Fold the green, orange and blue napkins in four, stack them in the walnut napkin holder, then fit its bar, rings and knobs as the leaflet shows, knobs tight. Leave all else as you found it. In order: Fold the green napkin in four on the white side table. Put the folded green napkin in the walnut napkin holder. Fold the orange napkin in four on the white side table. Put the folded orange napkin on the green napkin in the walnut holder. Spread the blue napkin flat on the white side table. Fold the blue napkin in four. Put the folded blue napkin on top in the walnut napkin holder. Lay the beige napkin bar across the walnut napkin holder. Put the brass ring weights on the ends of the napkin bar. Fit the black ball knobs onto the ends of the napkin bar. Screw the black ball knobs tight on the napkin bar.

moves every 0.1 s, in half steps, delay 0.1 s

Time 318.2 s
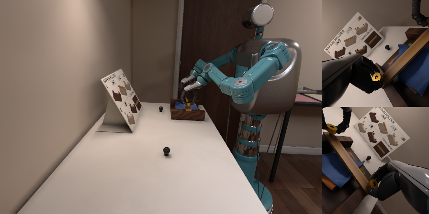C518 R549583596500600500403500477020t514530623i524566625m506565625e600546670 L547583537500600500599500489020t515470624i524435625m505435625e591546464

Rt504528489
hold
hold
R502506500 L502504500
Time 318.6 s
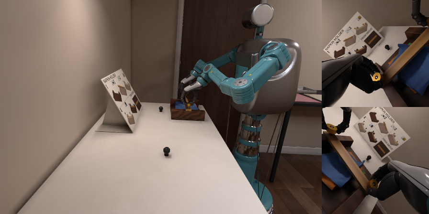C518 R549584596500600500403500477021t515530623i524566625m506565625e600546670 L547584538500600500599500488020t515470624i524435625m505435625e591546464

R502512500 L502510500
R500516500 L500518500
R500518500 L500520500
R502514500 L502514502
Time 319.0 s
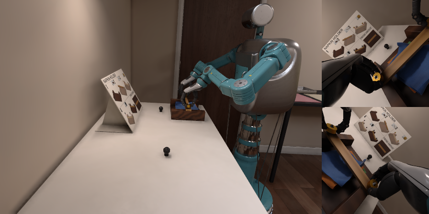C518 R549586596500600500403500477021t515530623i524566625m506565625e600547670 L547587537501600500599499489020t515470624i524435625m505435625e592547464

R502508500 L502508500
hold
R500502502
hold
